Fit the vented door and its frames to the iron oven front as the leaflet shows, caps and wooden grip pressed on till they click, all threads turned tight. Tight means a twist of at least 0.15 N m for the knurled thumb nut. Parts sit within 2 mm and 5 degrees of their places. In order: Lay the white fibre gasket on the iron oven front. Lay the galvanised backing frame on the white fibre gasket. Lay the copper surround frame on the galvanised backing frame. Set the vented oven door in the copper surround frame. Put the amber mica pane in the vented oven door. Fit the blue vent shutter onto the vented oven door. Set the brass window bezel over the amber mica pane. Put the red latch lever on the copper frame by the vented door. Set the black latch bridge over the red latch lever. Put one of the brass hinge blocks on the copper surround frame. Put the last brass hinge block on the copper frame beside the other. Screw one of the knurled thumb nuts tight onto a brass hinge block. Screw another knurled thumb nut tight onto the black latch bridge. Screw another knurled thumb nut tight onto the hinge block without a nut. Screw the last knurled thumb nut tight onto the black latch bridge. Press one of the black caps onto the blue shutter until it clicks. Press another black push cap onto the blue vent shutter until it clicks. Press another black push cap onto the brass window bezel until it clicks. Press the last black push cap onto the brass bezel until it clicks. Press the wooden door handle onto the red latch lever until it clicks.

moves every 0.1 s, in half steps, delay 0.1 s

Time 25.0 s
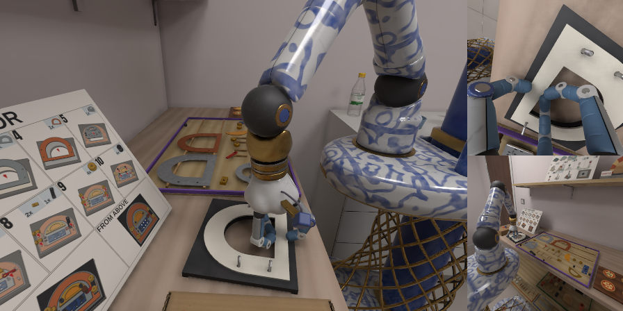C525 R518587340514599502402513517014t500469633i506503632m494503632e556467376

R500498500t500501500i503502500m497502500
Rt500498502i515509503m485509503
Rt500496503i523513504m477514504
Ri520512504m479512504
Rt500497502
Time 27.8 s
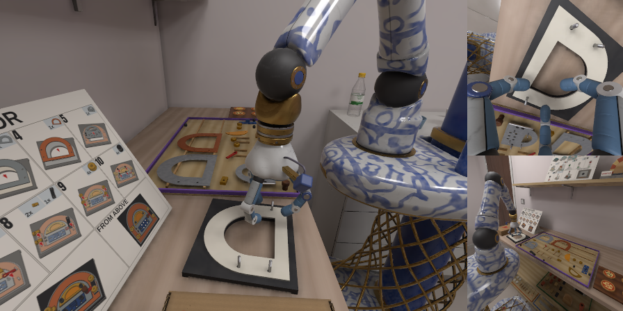C525 R512576350501600500401501515052t500466635i529517635m471517636e563457385

R437498608500494498500
R433498612499494496500
R431498613499494496500
R431500611502494498500
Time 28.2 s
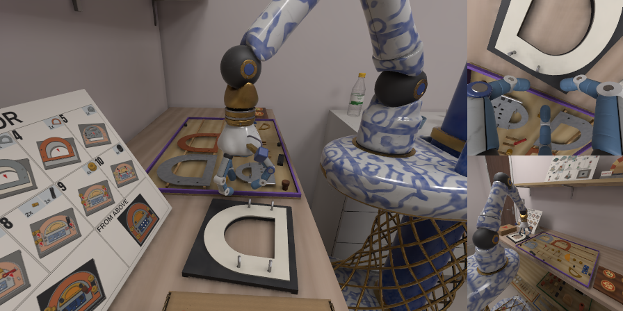C525 R498575373503600498401503511052t500466635i529517635m471518636e556459395

R433498612502494498500
R433498612502494498500
R435500608500494498500
R445508595500496498500
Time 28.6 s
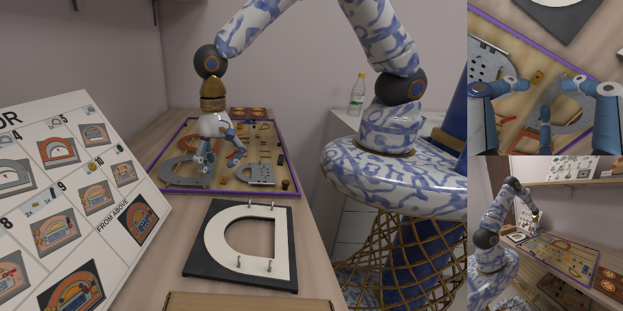C525 R484575396505600498400505506052t500466635i529517635m471518636e547464405

R456516577500496498500
R472524544
R487528520
R497520505
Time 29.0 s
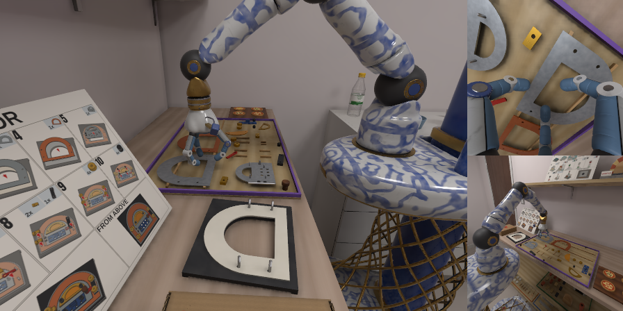C525 R477580407506600498400506504052t500466635i529517635m471518636e541469410

hold
hold
hold
hold
R500512500502502500500
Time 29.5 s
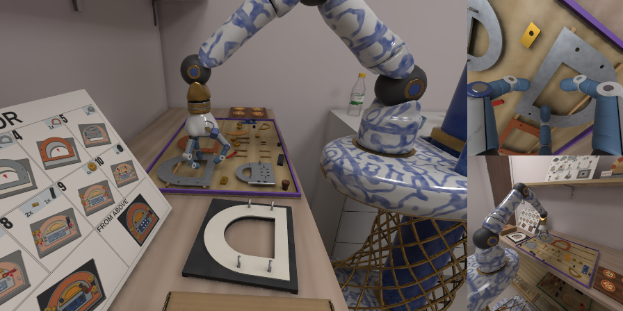C525 R478581407506600498400506504052t500466635i529517635m471518636e541470410

R502522500
R502526498
R502520500t500501498i498499497m502498497
R500512500500502498500t500504497i496498497m504497497
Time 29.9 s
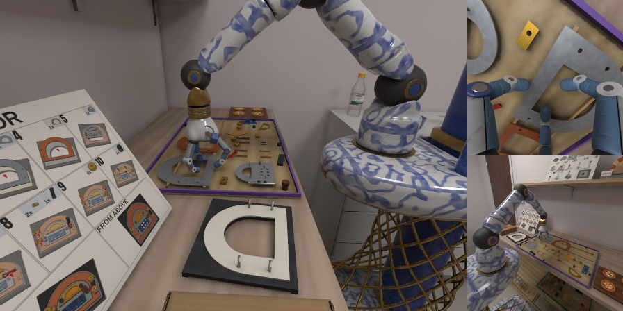C525 R478585407506600499400506505052t500466635i529517635m471517636e539472410

R498506500t500504498i496498498
R500504500499500496500i496498499m503498499
Rt500502500i496497500m505497500
Ri496497500
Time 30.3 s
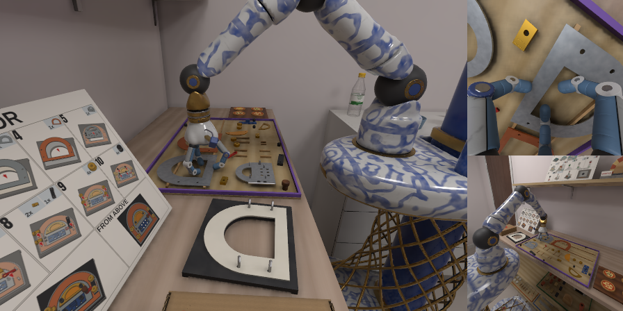C525 R478587407508600499400508506043t500470633i525515632m475515633e538473410

R500500500t500497501i496497500m504497500
Ri496498500m505497500
Ri496498500
Rt500499500i496498500m505498500
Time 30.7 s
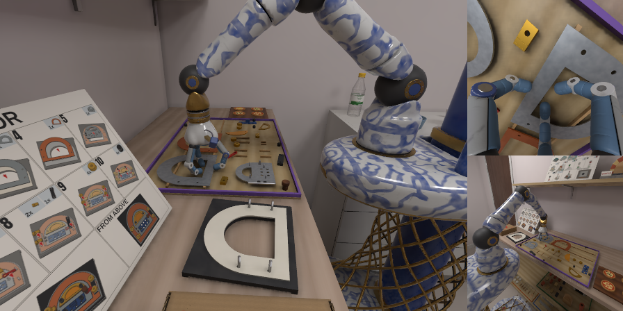C525 R478587407508600499400508505036t500468634i520512632m480511633e538473410

Ri496498500m505498500
Ri496498500m505497500
Ri496498500m505497500
Ri496497500m505497500
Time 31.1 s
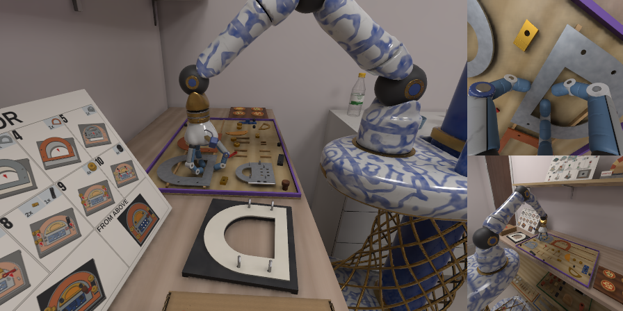C525 R478587407508600499400508505029t500467634i516509633m486509633e538473410

Ri496497500m505497500
Ri496497500m505497500
Ri496498500m505497499
Ri496498500m505497499
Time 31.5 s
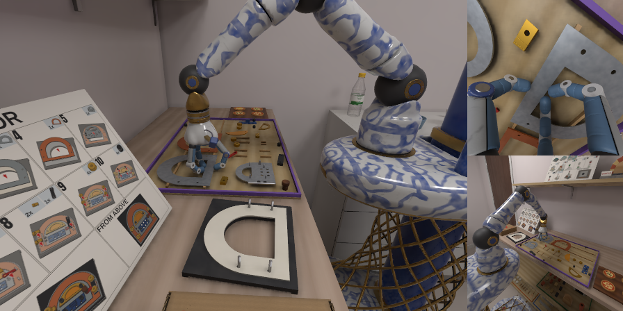C525 R478587407508600499400508505021t500467634i511506633m491506633e538473410

Ri495498500m505497499
Ri496498500
Ri495497500
Rt500501500i498499498m502498498
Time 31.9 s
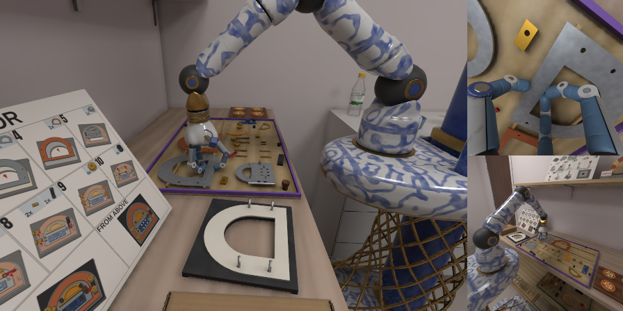C525 R478587407508600499400508505016t500467634i508504634m494504633e538473410

Rt500504499i496498496m505497496
Ri496498495
Ri495498496
Rt500504499
hold
R500500500500500500500
hold
R500498500
R500496500
R500494500
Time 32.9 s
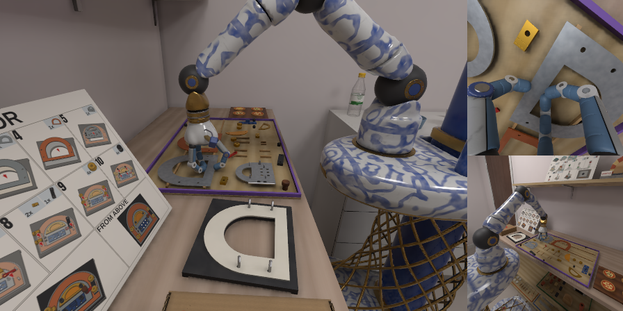C525 R478587407509600499401509505015t500468633i507504633m495504633e538473410

R500490502
R500488502
R500486500501500504500
R500486500501500508500
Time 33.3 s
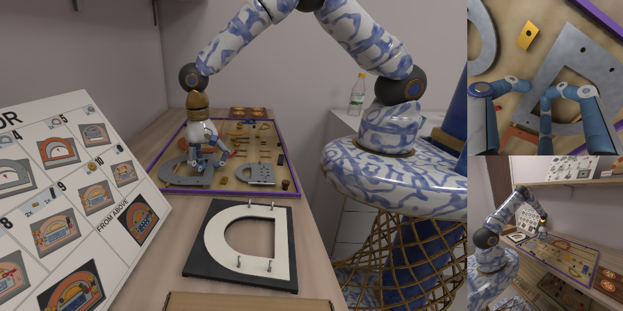C525 R478585407508600499401509505015t500469633i507505634m495504633e539472410

R502482500501500510500
R502480500501500510500
R500480500501500510500
R502482500501500508500
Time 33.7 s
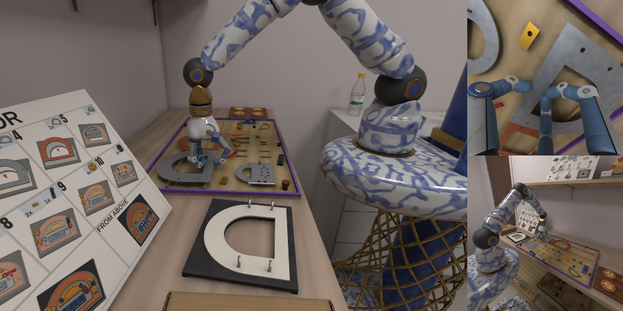C525 R478582407502600500400502505015t500469632i507505634m495505634e543468409

R502484500501500508500
R502486500501500508500
R500490500501500506500
hold
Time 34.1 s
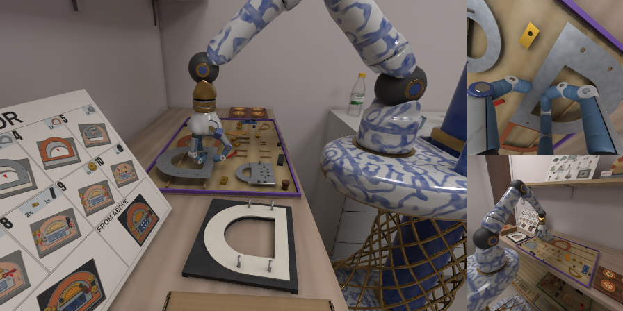C525 R478579407497600500400497506015t500469632i507505634m495505634e545465409

hold
hold
R510486488
R521478475
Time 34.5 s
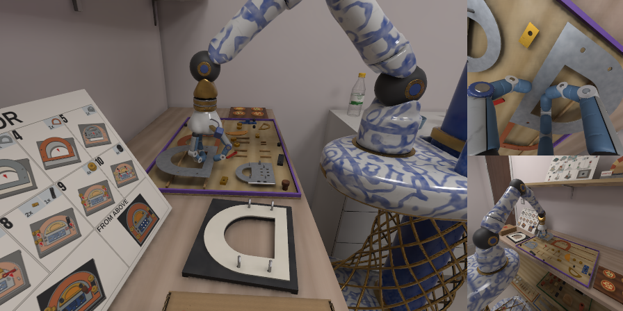C525 R478578406497600500400497506015t500469632i507505634m495505634e546464409

R538480452500502500500
R553488432498504500500
R566494412498504500500
R575496399498504498500
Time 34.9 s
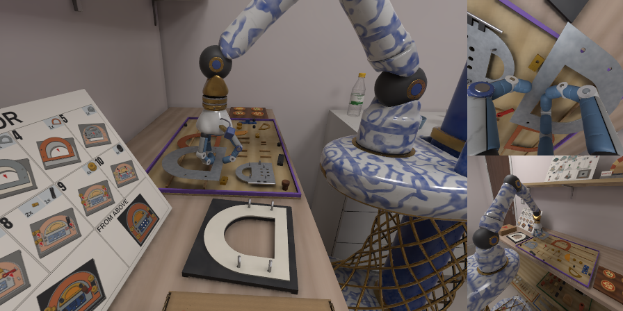C525 R489576393497600500400497508015t500469632i507505634m495505634e553459403

R572498393500506498500
R567500389498506498500
R563498386498504498500
R561498386498504498500
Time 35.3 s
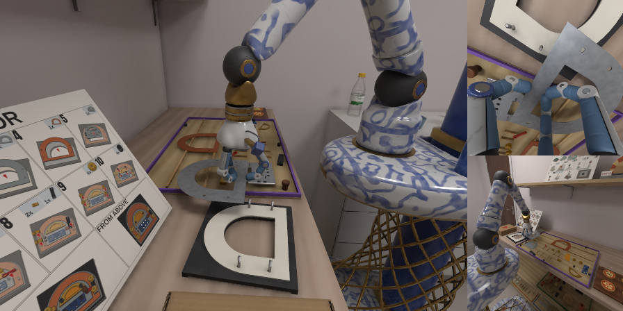C525 R503576370498600500401498512015t500469632i507505634m495505634e560456393

R559496387498506498500
R557498389498506498500
R551500404498504498500
R541504421
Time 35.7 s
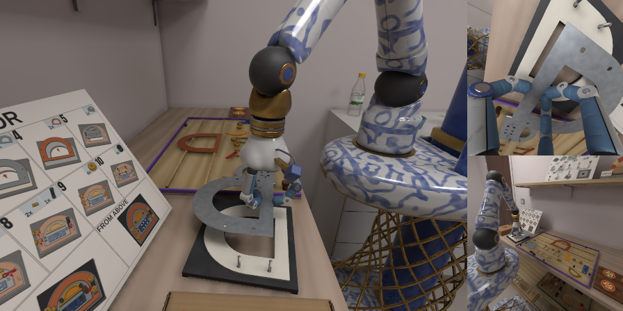C525 R515576348500600499401500515015t500469632i507505634m495505634e565457384

R527512448498502500500
R514516470
R505512489
R502504498500500500500
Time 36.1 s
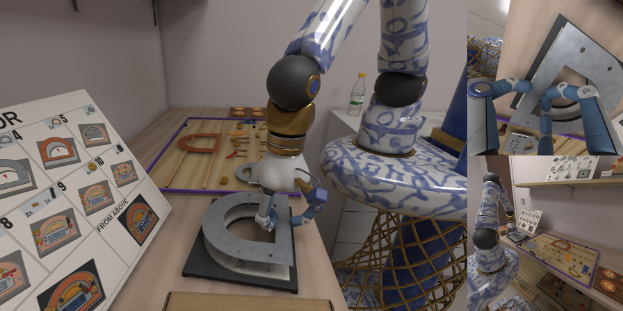C525 R519579340500600499401500516015t500469632i507505634m495505634e565459380

hold
hold
R500500500
R500504500498502502500e507500491
R500506500e505502491
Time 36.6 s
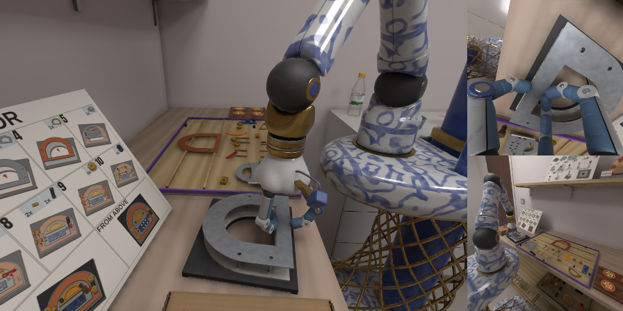C525 R519579340500600499401501516015t500469632i507505634m495505634e565459379

R502504502500500502500
R500502502
R500502500
hold
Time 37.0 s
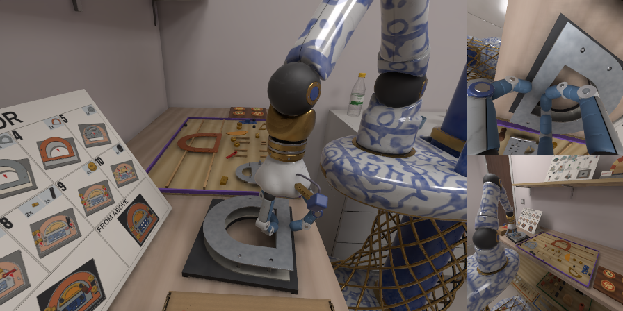C525 R519580340500600499401500517015t500469632i507505634m495505634e565460378

R500500500
hold
hold
R500504500
R500510500
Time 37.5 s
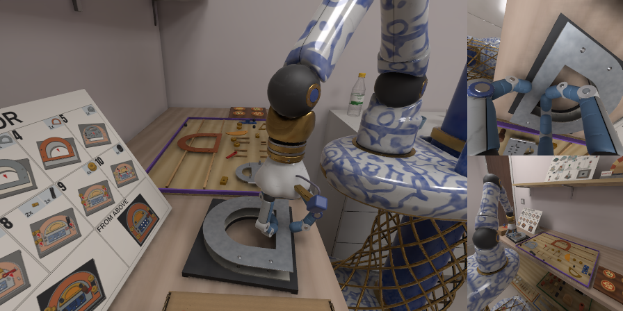C525 R519581340500600499401500517015t500469632i507505634m495505634e565460378

R500514500
R500514500
R500512500
R500510500
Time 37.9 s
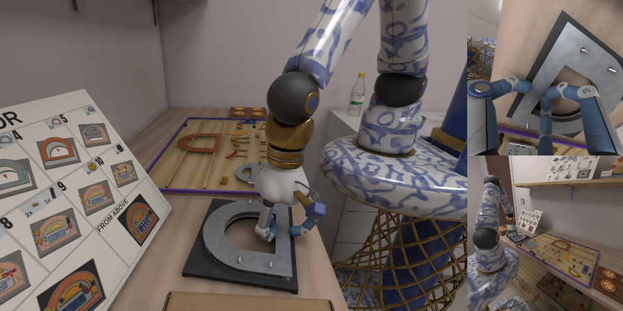C525 R519584340500600499401500517015t500469632i507505634m495505634e564461377

R500506502
hold
R500498500
hold
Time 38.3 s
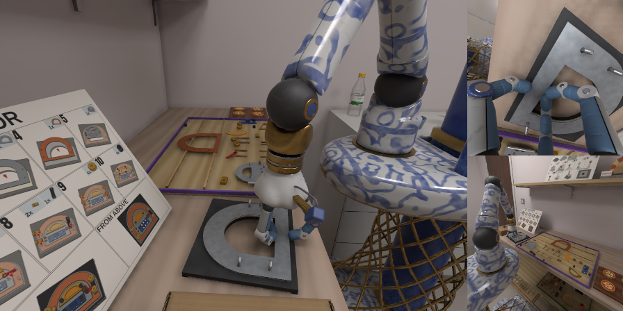C525 R519586340500600499401500517015t500469632i507505634m495505634e563462376

R500500500
Rt500501501i502500498m498499498
R500498500t500499502i513507501m485507501
Rt500497503i521511502m476512502
R500496500t500496503i521511502m476512502
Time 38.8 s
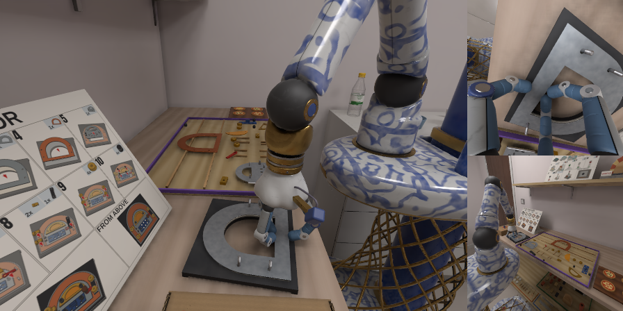C525 R519586340499600499401500517031t500468634i517510634m484510634e563462376

Ri513507501m485508501
Rm494503500
hold
hold
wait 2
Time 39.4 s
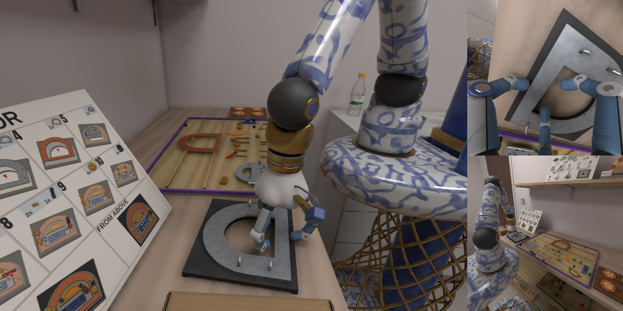C525 R519585340499600499401499517053t500465636i530517636m470517635e564462376

hold
R500496502
R500490502
R500484500
R500476500502500500500
R500470500
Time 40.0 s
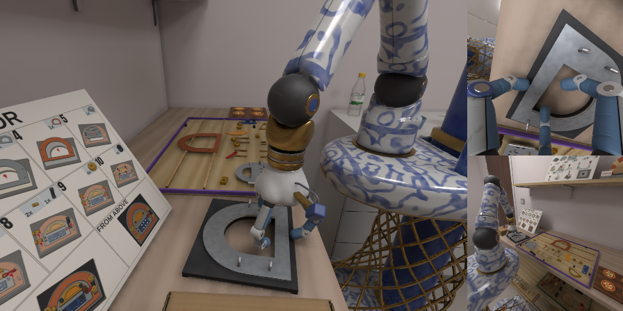C525 R519583340499600499401499517053t500465636i530517636m470517635e565460377

R500472500502500500500
R500480500
R500490500
hold
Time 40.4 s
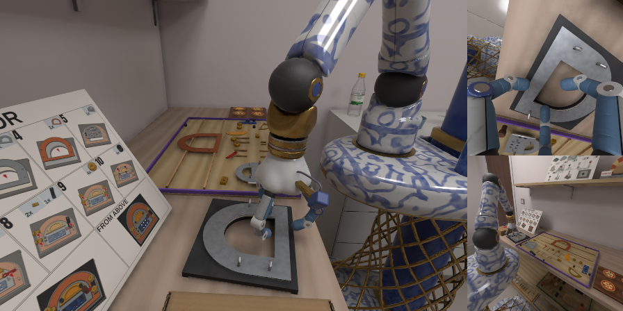C525 R519578340499600500401499517053t500465636i530517636m470517635e567459378

R500498502
hold
R499498504500502500500t500499502i502501503m498501503
R492492517500506500500
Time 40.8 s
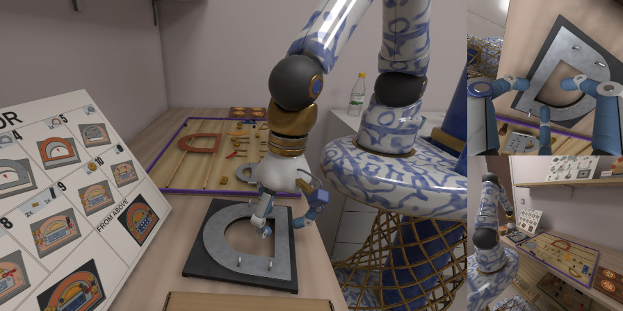C525 R519578340499600500401499517054t500465636i530517636m470518636e567459379

R485486534500514500500t500499502
R473488564498526498500
R460494588498536498500
R449496610498544498500
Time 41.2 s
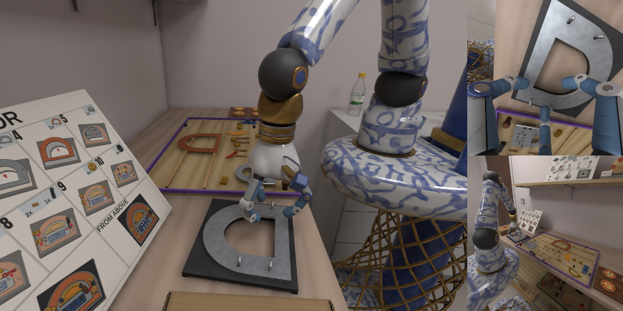C525 R513576352500600499406500534057t500464638i532518638m468518638e566456384

R444498621498548500500t500499500
R443500625498550500500
R445500625498550498500
R443500625498550498500
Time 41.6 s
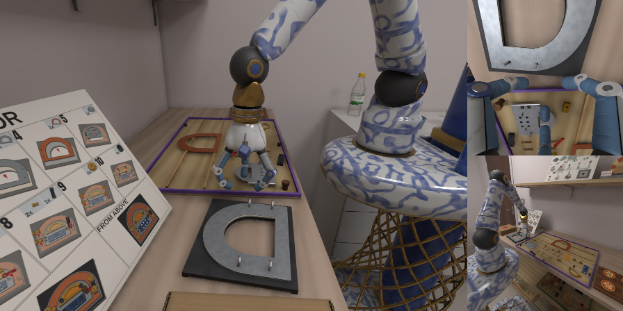C525 R501575378500600497423502564058t500463638i532518638m468518638e561456393

R443500627500550498500
R443498627500550498500
R443498625498550498500
R443500625498550498500
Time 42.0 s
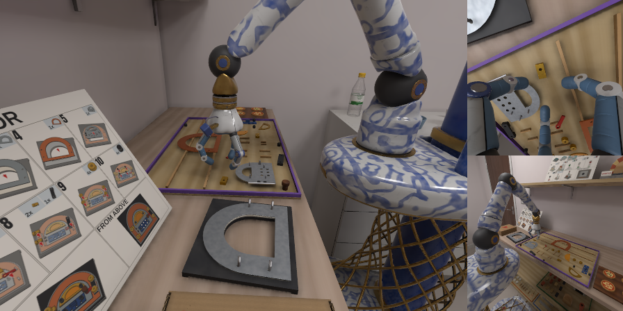C525 R489575404500600495451504587058t500463638i532518638m468518638e553460402

R443500627500550498500
R443498625500550498500
R445498623498550498500
R451506610498544498500
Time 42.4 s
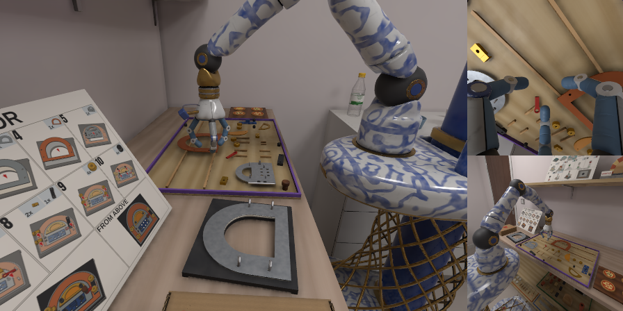C525 R477575430501600494485506599058t500463638i532518638m468518638e543468411

R458512591500536500500
R474522556500522500500
R488528528500512500500
R495520509
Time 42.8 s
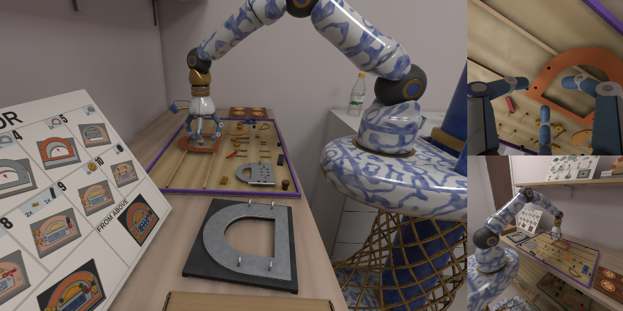C525 R471579443501600493503507600058t500463638i532518638m468518638e537475417

hold
hold
hold
R494512501502500502500
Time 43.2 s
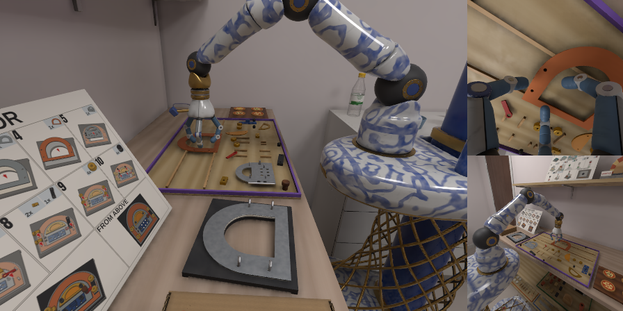C525 R471581443501600493504507600058t500463638i532518638m468518638e536476418

R490522503
R492524501502500502500
R496520501t500502499i498499497m503499497
R500514500496500501500t500505494i496498494m505498494
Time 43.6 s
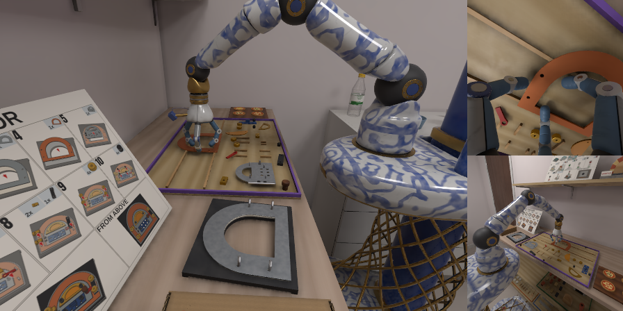C525 R469585443500600494504506600057t500463638i531518638m468518638e534479418

R500510500492500501500i496498495m504498495
R500506502490500501500t500503496i496498497m504498497
R500506500490500501500i496498499m504497499
R498504500t500501500
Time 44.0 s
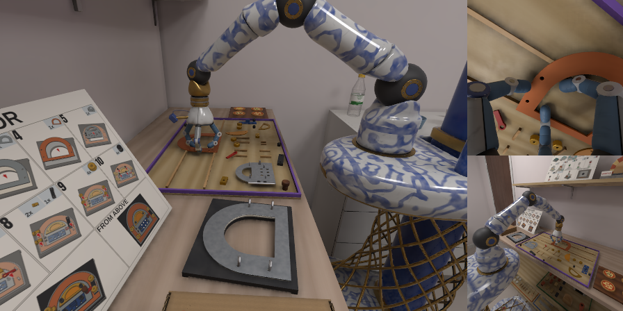C525 R469587443499599489504511599047t500468633i527516633m473516633e533480420

R496502501t500502500i495497500m504497500
R494502499t500503500i495497500m504498500
R494502499t500499501m504498500
R494502501t500498501i495497500m504498500
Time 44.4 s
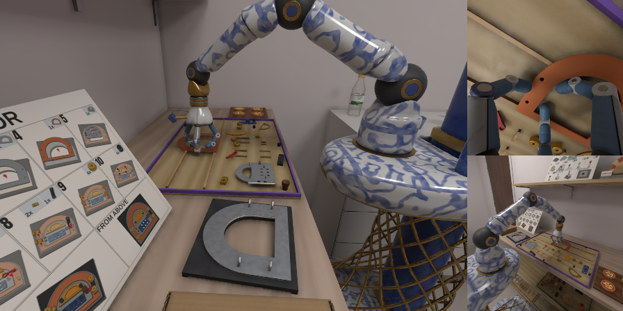C525 R468587443499599487504513599038t500470633i521512633m478513633e533481422

R494500501i495497500m504498500
R494500501m504498500
R494500501i495497500m504498500
Ri495497500m504498500
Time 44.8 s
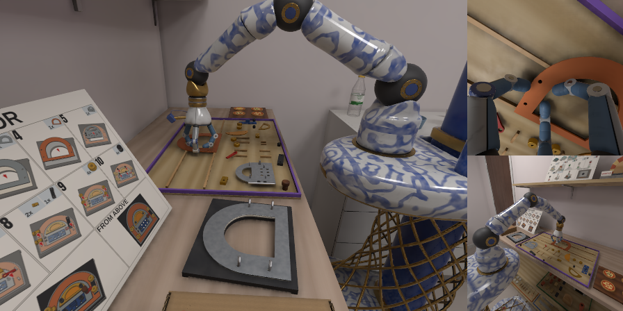C525 R467587444499599487504513599033t500467634i516510633m482510633e532482422

R496498499i495497500m504497500
R496498499i495496499m504497500
Ri495496499m504497500
R500500500i496496499m505498500
